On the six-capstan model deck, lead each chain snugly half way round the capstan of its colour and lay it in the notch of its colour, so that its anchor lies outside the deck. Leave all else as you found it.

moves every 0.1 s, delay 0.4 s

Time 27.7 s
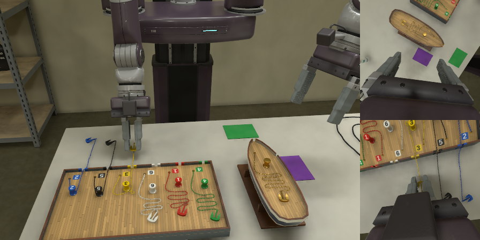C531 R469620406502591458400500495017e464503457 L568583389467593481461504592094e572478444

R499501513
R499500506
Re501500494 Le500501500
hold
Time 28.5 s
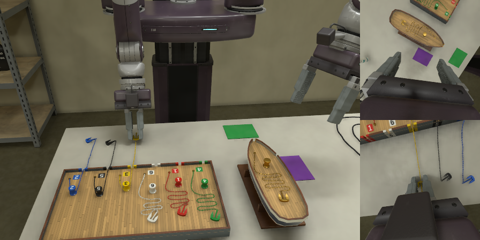C531 R469622422504592460400500490017e465501456 L568583389467593481461505592094e572478444

R499503501e501504494 Le500501500
R500504501e502504491 Le500502500
R500502500500500500510e502502493
hold
R499500501
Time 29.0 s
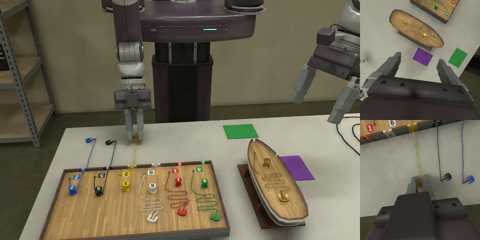C531 R469623422504592460400500490017e465501455 L568583389467593481461505592094e572478444

hold
hold
hold
R500490499e500491499 Le500501500
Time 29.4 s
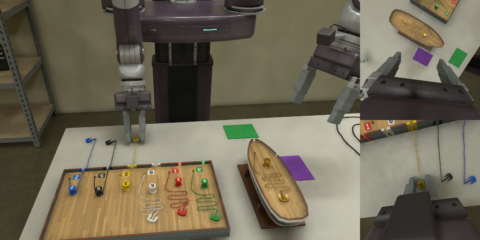C531 R469624422504592460400500490027e465502453 L568583389467593481461504592094e572479444

R501481495499501500500e501483498 Le500502500
R504480480499506500500
R507484464499511500503
R510486454499515500500
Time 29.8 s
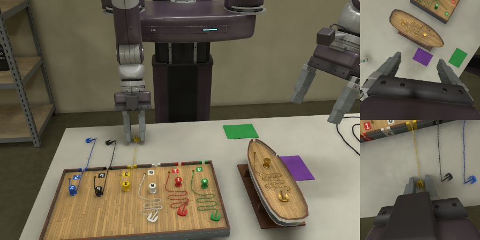C531 R469624422504592460400500490027e465502453 L568583389467593481461505592094e572479444

R511487450498516500500
R511488448498516500500
R510488448498515500500
R510490449498515500500
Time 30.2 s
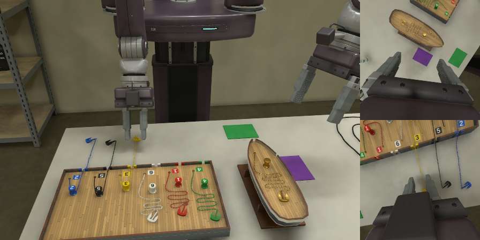C531 R471616411499591459400500501030e467496451 L568583389467593481461505592094e572479445

R511492449498515500503
R512496448498511500500
R513500448499507500500
R513503449499505500500
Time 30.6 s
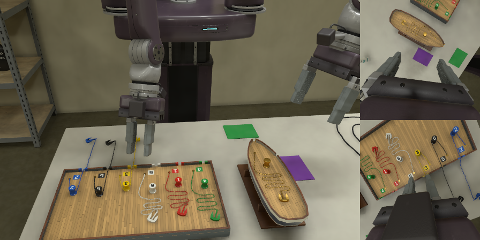C531 R475612389489590458403499524030e474495439 L568583389467593481461505592094e571479445

R513504451499504500500
R510503461499503500500
R507502473
R503500486
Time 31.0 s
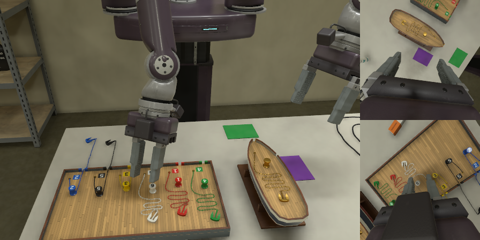C531 R481612367483590459407499538033e479499427 L569583389467593481461505592094e571479445

hold
hold
hold
hold
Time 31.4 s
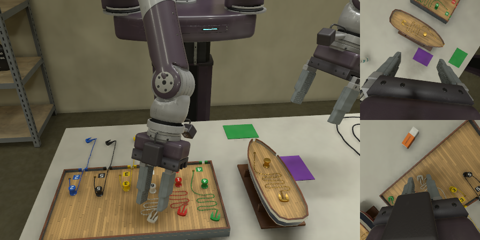C531 R485613353481590460409499541033e481510422 L568583389467593481461505592094e571479445

hold
hold
R497506498
R495513495
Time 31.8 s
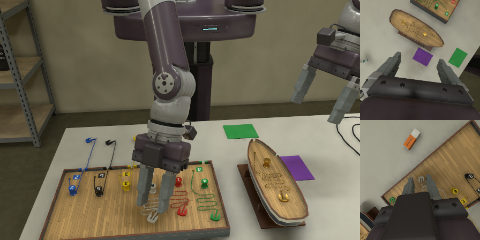C531 R485613352481589459409499541033e481511422 L568583389467593481461505592094e572479445

R495515496
R497513498499499499500
R499508500
R500503501
hold
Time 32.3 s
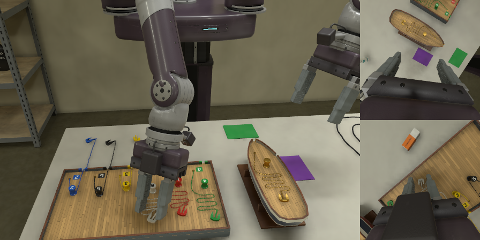C531 R484616351481589459409499541033e481515421 L569583389467593481461505592094e572479445

hold
R499500501
R499500501500500500478
hold
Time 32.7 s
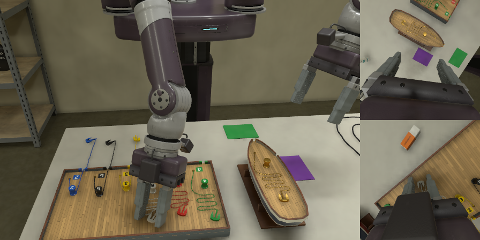C531 R483620350482589459409500540033e480518420 L568583389467593481461505592094e572479445

hold
hold
R500496502
R502490504
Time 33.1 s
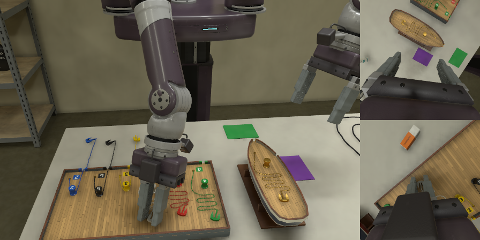C531 R483620350482589459409500540018e480519420 L568583389467593481461505592094e572479445

R503485506
R504484507
R502487506
hold
hold
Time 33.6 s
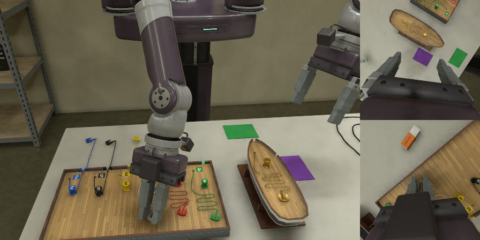C531 R484619350482589458408500540017e481517421 L568583389467593481461504592094e572479445

R499500501
hold
R500499506
R499499516
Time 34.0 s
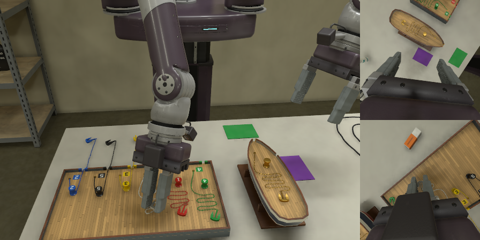C531 R485614352482589458408500540017e481512422 L569583389467593481461504592094e572479445

R498499528500499500500
R497499541501497500500
R495501550501493500500
R493502554502488500500
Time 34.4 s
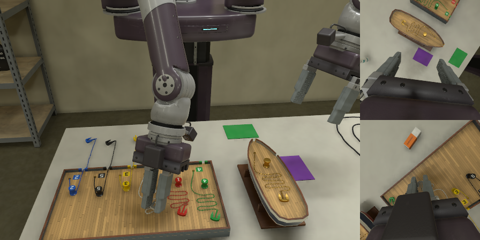C531 R485614353482589459408500540017e481511422 L568583389467593481461504592094e572479445

R493505556503485500500
R494507557504485499500
R496509557504485499500
R497511555504484500500e491502530 Le500500499
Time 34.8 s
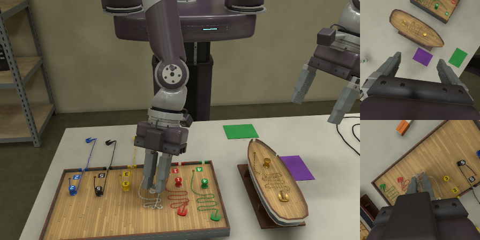C531 R485614367484589458406500535017e482503426 L569583389467593481461504592094e572479445

R499512553503484500500e492505528 Le500499499
R500512549503485500500e494505523 Le500499499
R500509540502489500500
R499507529502493500500
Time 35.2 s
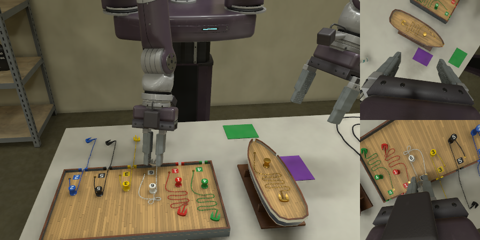C531 R483617390494591459401500514017e479498435 L568583389467593481461504592094e572479445

R499504522
R499503518
R499501514
R499500508
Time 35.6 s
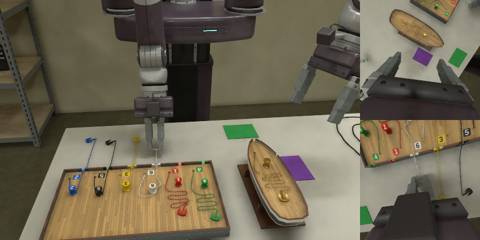C531 R483621410502592462400500494017e477500445 L568583389467593481461505592094e572478444

hold
hold
hold
hold
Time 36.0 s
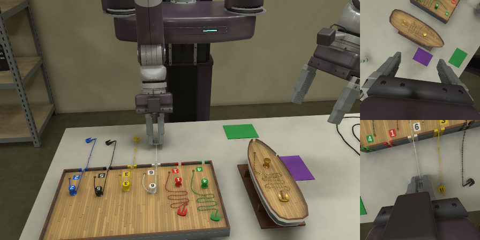C531 R483623417503593463400500491017e478500448 L568583389467593481461504592094e572478444

R500501501
R500503501
R499504501
R499502501499500500510
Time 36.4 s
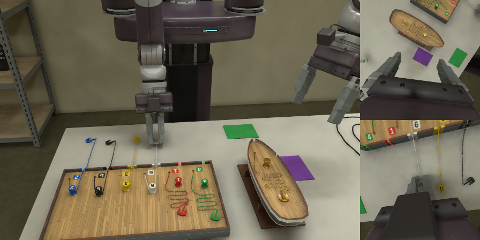C531 R483623418503593463400500491017e478500448 L568583389467593481461504592094e572478444

R499501501
hold
hold
hold
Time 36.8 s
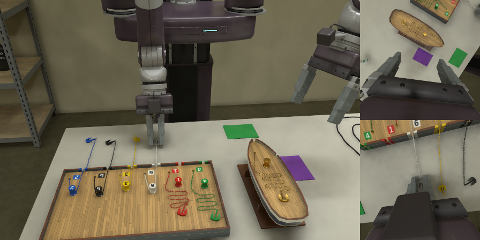C531 R483624418503593463400500491017e478501447 L568583389467593481461505592094e572478444

hold
R500490499
R501480493500501499500
R505478477499505499500
R508482461498510500503
R511484450497513501500
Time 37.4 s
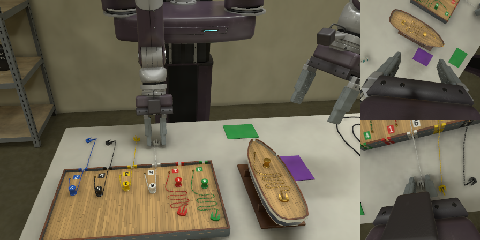C531 R483624418503593463400500491027e478502447 L568583389467593481461505592094e572478444

R513485447497514501500
R513487446497514500500
R512488446497514500500
R513492446497511500500
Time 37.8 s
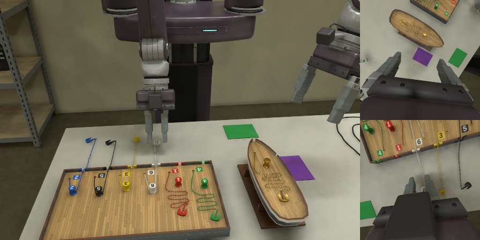C531 R485617409501592461400500498031e478496446 L568583389467593481461505592094e572478444

R514496447497508500503
R514501447497505500500
R514504449498504500500
R512504459
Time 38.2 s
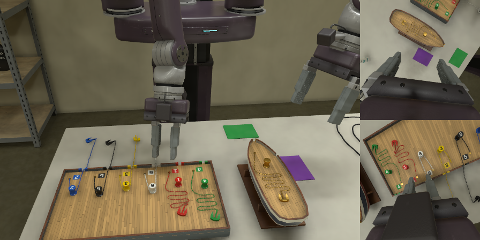C531 R490612386492591459402499519030e484495434 L569583389467593481461505592094e572478444

R509502471499501500500
R504500485
R501499495
R499499500
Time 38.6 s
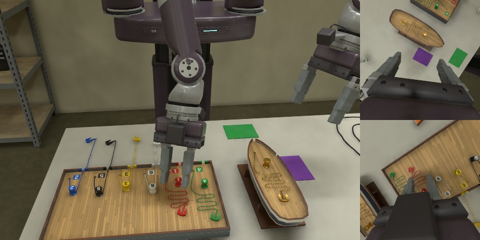C531 R495612366488590457404500527033e487504426 L569583389467593481461505592094e572478444

hold
hold
hold
R498506499500501500500
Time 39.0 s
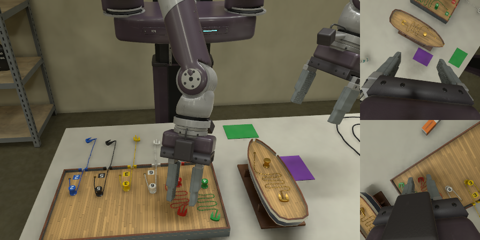C531 R499613355487589457404499529033e488511425 L569583389467593481461505592094e572478444

R497513497500502500500
R497516497
R498513498
R498508500
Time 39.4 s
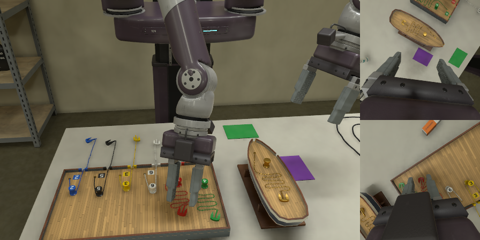C531 R499613355487589457404500529033e488511425 L569583389467593481461504592094e572478444

R499503501499500499500
hold
hold
hold
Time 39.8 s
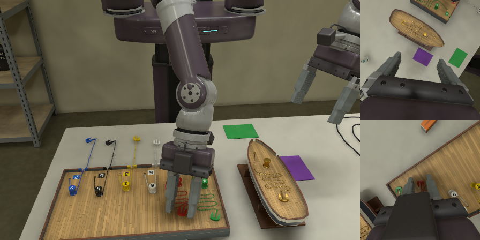C531 R498620354486589457405499531033e488518423 L569583389467593481461504592094e572478444

R499500502500500500478
hold
hold
hold
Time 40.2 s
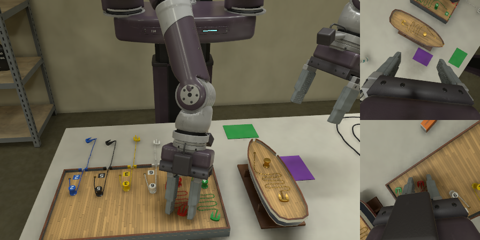C531 R498620354486589457405500531033e488518423 L568583389467593481461505592094e572478444

R500499501
R501494503
R503488505
R503484506
R503484507
